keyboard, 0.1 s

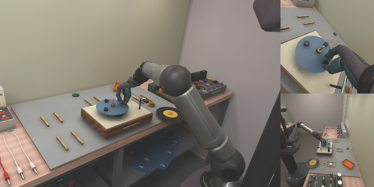R -35 505 998, 0 100 0, -85 0 53, 13, tips 15 32 124, 24 58 124, 6 62 126, -10 42 56, -22 41 51. Base. Camera 637, 4 41 91, 99 -11 0

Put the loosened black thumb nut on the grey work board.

> x13
